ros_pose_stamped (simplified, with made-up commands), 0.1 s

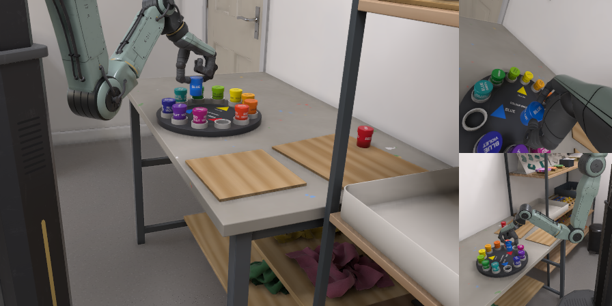R 562 11 928, 0 -1 -100, 88 -47 1, 22, tips 22 28 129, 23 84 131, 8 54 76, -13 51 67. Base. Camera -564 -766 1273, 80 46 -39, 51 -86 3
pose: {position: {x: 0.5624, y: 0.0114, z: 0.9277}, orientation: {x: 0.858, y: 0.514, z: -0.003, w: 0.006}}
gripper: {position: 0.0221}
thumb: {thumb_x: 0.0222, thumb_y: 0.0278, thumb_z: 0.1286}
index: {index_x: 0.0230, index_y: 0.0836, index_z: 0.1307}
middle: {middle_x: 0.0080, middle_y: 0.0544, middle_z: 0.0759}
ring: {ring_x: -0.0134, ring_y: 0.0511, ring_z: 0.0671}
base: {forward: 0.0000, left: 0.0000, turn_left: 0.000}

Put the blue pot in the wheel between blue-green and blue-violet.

pose: {position: {x: 0.5681, y: 0.0646, z: 0.9236}, orientation: {x: 0.849, y: 0.529, z: 0.001, w: 0.001}}
gripper: {position: 0.0070}
thumb: {thumb_x: 0.0227, thumb_y: 0.0365, thumb_z: 0.1257}
index: {index_x: 0.0247, index_y: 0.0721, index_z: 0.1269}
middle: {middle_x: 0.0080, middle_y: 0.0545, middle_z: 0.0759}
ring: {ring_x: -0.0134, ring_y: 0.0511, ring_z: 0.0670}
base: {forward: -0.0001, left: 0.0000, turn_left: 0.000}
